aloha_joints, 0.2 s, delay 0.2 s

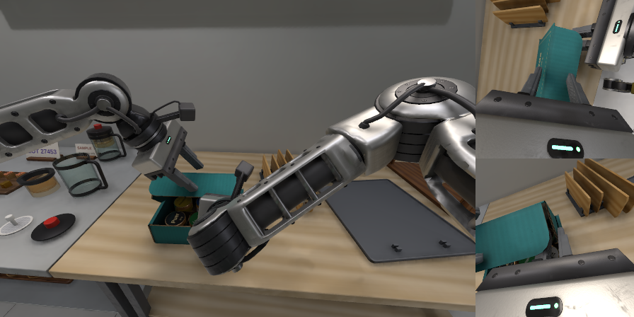R joints 107 7 -114 120 -138 98 130, 457 -18 122, 87 -14 -47, -18 -98 -5, 13. L joints 93 44 -75 109 -85 73 -36, 461 74 191, 25 -46 -85, -93 12 -35, 49. Torso joints 318. Base. Camera 130 -5 417, 87 -5 -49, -5 -100 0
[1.629, 0.770, -1.317, 1.895, -1.477, 1.278, -0.634, 0.45, 1.861, 0.123, -1.987, 2.091, -2.407, 1.719, 2.265, 0.12, 0.318, 0.000, 0.000, 0.000]

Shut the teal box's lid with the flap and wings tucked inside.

[1.626, 0.771, -1.319, 1.895, -1.481, 1.275, -0.633, 0.45, 1.877, 0.108, -1.973, 2.111, -2.375, 1.744, 2.277, 0.12, 0.317, 0.000, 0.000, 0.000]
